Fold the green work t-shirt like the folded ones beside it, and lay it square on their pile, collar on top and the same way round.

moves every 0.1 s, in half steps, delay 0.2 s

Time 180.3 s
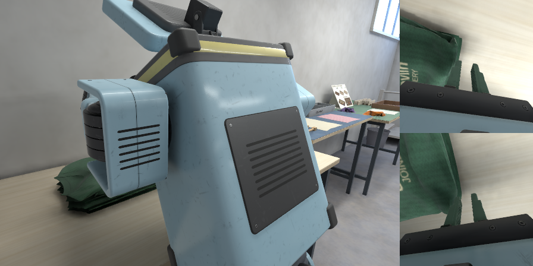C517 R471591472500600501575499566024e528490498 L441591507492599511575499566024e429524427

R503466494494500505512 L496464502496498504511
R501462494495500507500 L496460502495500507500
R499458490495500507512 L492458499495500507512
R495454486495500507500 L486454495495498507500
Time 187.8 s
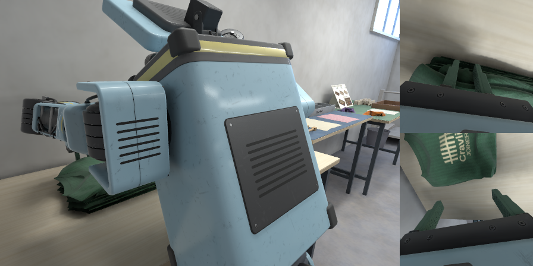C517 R457550453482597484573524564100e535477493 L381606476498600503575499566030e400533402

L491498511505498506500
L491496511505500506500
L491496511506500503500
L493496511507500505500
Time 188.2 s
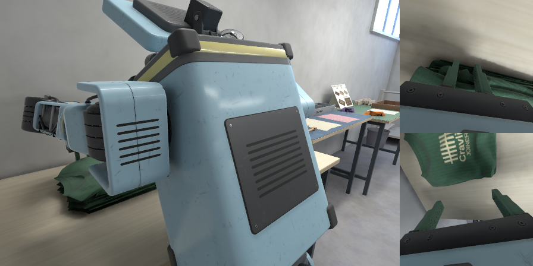C517 R457550453482597484573524564100e535478493 L380605478495600505575500566030e401532403

L495496509507500505503
L497490508504500504500
L496486504502500504503
L500478504502500502500
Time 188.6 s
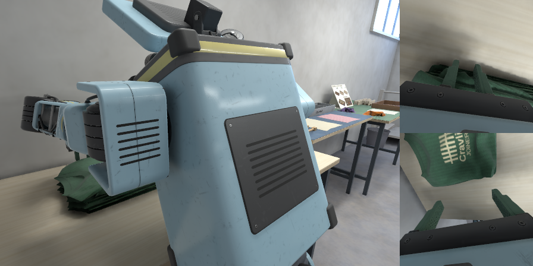C517 R457550453482597484573524564100e535478493 L378605480492599510575500566033e400532402

L500472504502500502503
L503464506502500502500
L505462506502500502506
L507458507500500502500
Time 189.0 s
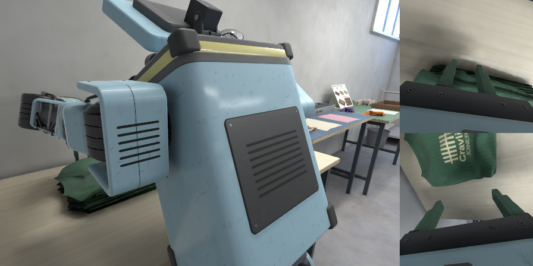C517 R457550453482597484573524564100e535478493 L378600481490599512575500566039e400529402

L509456507498498504508
L517456507496498504500e509468509
L523452508496500504508e511464511
L529448509494500505500
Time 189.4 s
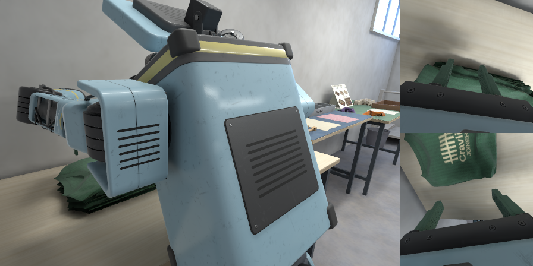C517 R457550453482597484573524564100e535478493 L379591483488598512574501567053e400525402

L535448511495498507508
L539446513495498507500
L539446513494498505508
L539450511494498505500
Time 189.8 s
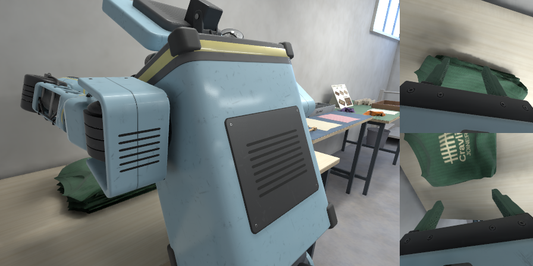C517 R457550453482597484573524564100e535477493 L384581484484598509574506567068e402517404

L537452511496500504506
L535458509496500504500
L533462507496498504504e524470518
L533464507496498502500
